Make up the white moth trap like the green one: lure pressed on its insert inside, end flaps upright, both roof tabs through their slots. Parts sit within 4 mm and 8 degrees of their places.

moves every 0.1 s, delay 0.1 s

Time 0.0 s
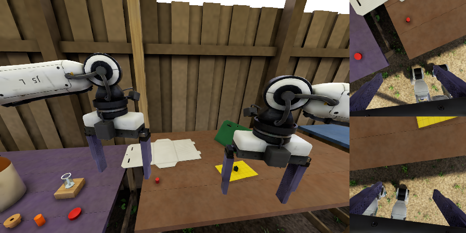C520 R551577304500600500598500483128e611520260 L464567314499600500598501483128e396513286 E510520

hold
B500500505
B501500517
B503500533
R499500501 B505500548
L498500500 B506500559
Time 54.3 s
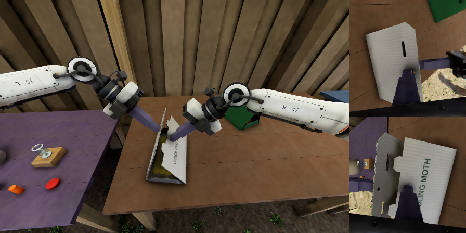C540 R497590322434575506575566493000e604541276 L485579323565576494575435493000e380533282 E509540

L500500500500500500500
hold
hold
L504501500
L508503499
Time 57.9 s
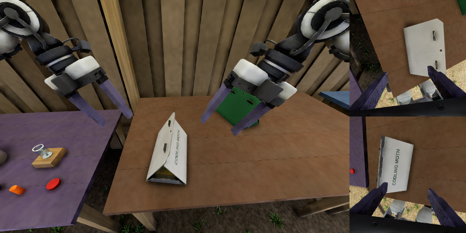C540 R533564312462592503592538492100e615521264 L453564319537593497592463492100e375525273 E509540

hold
hold
hold
hold
hold
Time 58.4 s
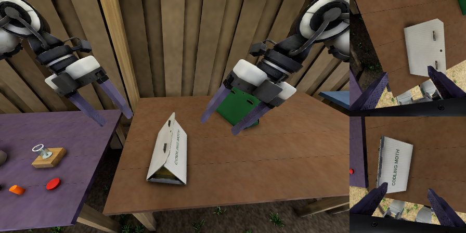C540 R533564312462593504592538492100e615521264 L453564319537593497592463492100e375525273 E509540

hold
hold
hold
hold
hold
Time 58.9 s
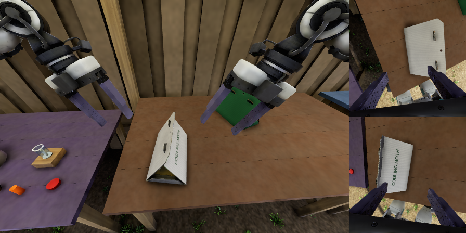C540 R533564312462592504592538492100e615521264 L453564319537593497592463492100e375525273 E509540

done
